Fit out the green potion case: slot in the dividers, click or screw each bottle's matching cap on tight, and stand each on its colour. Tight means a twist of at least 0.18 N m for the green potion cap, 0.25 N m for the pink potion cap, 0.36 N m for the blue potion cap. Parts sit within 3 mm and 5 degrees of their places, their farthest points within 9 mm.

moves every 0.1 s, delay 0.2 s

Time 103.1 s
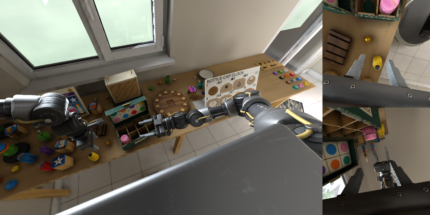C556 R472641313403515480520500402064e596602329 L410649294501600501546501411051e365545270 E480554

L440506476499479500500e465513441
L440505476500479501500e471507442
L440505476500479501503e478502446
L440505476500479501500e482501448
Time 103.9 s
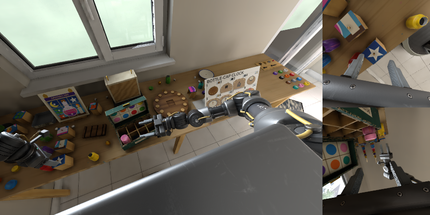C556 R472641313403515480520500402064e596602329 L365653275501600500586500449057e346550230 E480554

L441506477500479501500
L440507477500479501500
L440509477500479500500
L441511477500479500500
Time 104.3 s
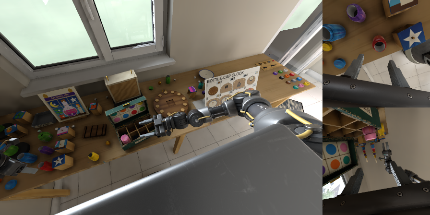C556 R472641313403515480520500402064e596602329 L339656264500600500598500480057e345552214 E480554

L443514477500479501500
L449515480500481501500
L457515484500484501500
L470512490500488501500
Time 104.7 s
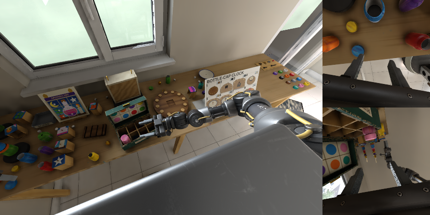C556 R472641313403515480520500402064e596602329 L318660255501600500600499506057e345554212 E480554

L481509493499492501500
L490505497
hold
hold
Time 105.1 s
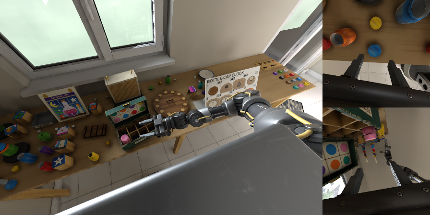C556 R472641313403515480520500402064e596602329 L307665250500600500598500521057e345559217 E480554

hold
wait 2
L501500500
hold
hold
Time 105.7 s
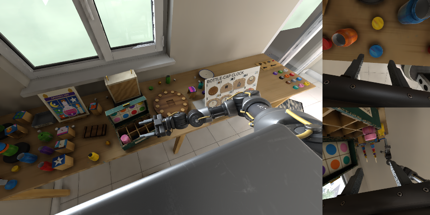C556 R472641313403515480520500402064e596602329 L307665251500600500598500521057e345560217 E480554

hold
L500507500
L500515500
L499523501501500500500
L499528501
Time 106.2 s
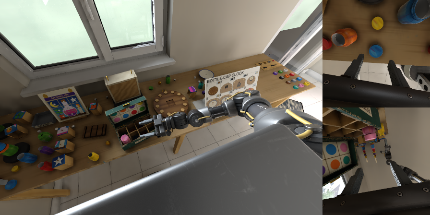C556 R472641313403515480520500402064e596602329 L307666251500600500598500521057e345560218 E480554

L499528501
L500524500
L500517500
L500511500
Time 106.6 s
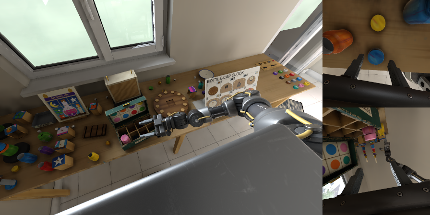C556 R472641313403515480520500402064e596602329 L306677251500600500598500521057e347567222 E480554

L500505500
hold
hold
L500500500500500500460
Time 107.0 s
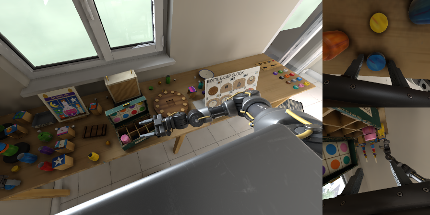C556 R472641313403515480520500402064e596602329 L306682251500600501598500521057e348572225 E480554

L500500500500500500460
L500500500500500500460
L500500500500500500460
L500500500500500500490
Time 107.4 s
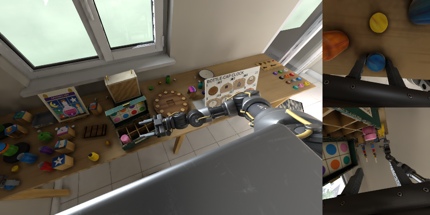C556 R472641313403515480520500402064e596602329 L306682251500600501598500521041e348572225 E480554

L500500500500500500490
L500500500500500500490
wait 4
L501490500
L501480500
L500468500500499500500
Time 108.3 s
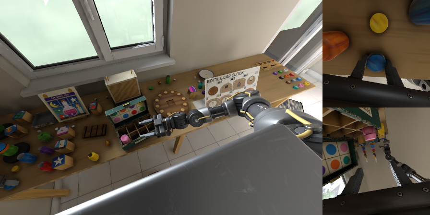C556 R472641313403515480520500402064e596602329 L306682251500600501598500521041e348572225 E480554

L500462499500497500500
L500466501500491499500
L501476503500484499500
L501485505499475499500
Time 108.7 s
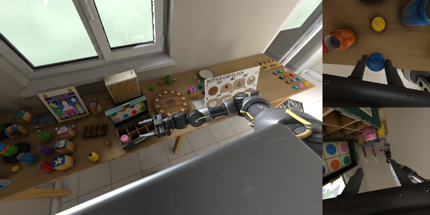C556 R472641313403515480520500402064e596602329 L306669251499600501597500524041e346563219 E480554

L501489506499467500500
L502491509500460500500
L504491510500454500500
L504491512500452500500
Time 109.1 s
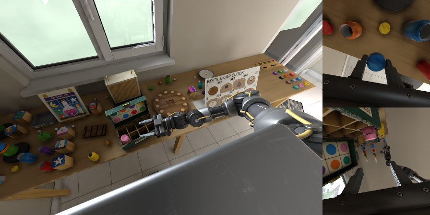C556 R472641313403515480520500402064e596602329 L307663253500600500581500558041e345560217 E480554

L503491513500450500500
L503493513499450499500
L503493514499450499500
L504493514500450500500
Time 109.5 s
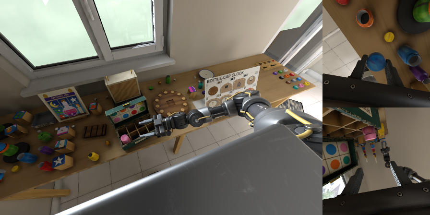C556 R472641313403515480520500402064e596602329 L308659258500600500526500596041e345561218 E480554

L504493513500450500500
L504493513500450500500
L504493514500450500500e501500510
L504493513499450500500
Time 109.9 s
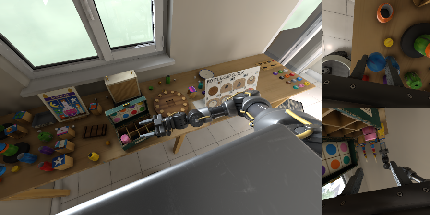C556 R472641313403515480520500402064e596602329 L309656264500600500458500591041e346562222 E480554

L503492513499450500500
L503491513500450500500
L504492513500450500500e502499509
L504492512500450500500e501493509
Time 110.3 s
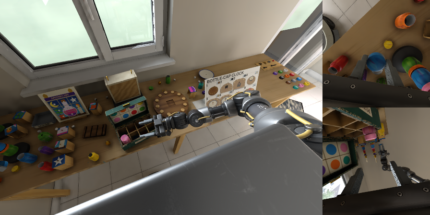C556 R472641313403515480520500402064e596602329 L310653269500600500409500542041e347563226 E480554

L503491513500450500500e501491511
L503491513500450500500e500490513
L504492513500450500500e501492512
L504494513500451500500e502494511
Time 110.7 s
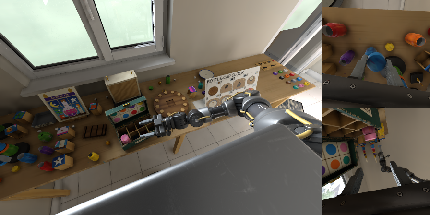C556 R472641313403515480520500402064e596602329 L312650274500600500403500474041e347561229 E480554

L503495513500453500500e503496512
L503497512500459500500e502497513
L503499510500466500500
L502500507500476500500
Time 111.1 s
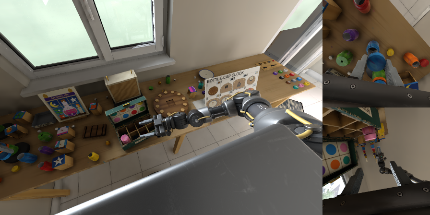C556 R472641313403515480520500402064e596602329 L313648280500600500440500420041e348558234 E480554

L501500504500484500500
L501500502500492500500
L500500500
hold
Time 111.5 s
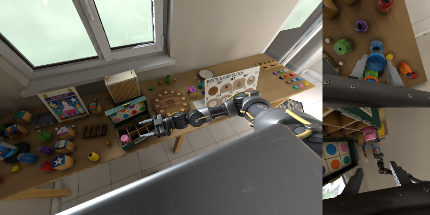C556 R472641313403515480520500402064e596602329 L313648282500600500468500405041e349559237 E480554

L500499499500500500500
hold
L500500500
L500505500500500502500
L499513500502500506500
L499521499503500509500
